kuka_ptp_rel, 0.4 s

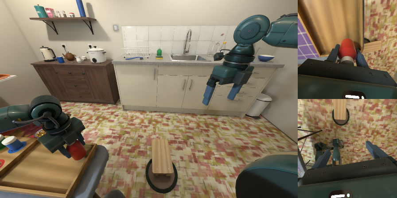R joints 0 118 18 114 123 -93 30, 337 -366 269, 0 0 -100, 0 -100 0, 110. L joints 94 50 -96 114 -89 87 -70, 415 194 85, 0 1 -100, 72 -69 0, 47. Torso joints 264. Base. Camera 115 -26 471, 80 -24 -55, -29 -96 0

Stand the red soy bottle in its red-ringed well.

R: PTP_REL {A1 -0.02, A2 -0.33, A3 -0.30, A4 0.32, A5 -0.38, A6 0.26, A7 0.11}
L: PTP_REL {A1 0.95, A2 11.67, A3 0.35, A4 -3.46, A5 0.68, A6 1.34, A7 -15.20}
L: GRIP(39.1)
SET_torso({t1 2.9})
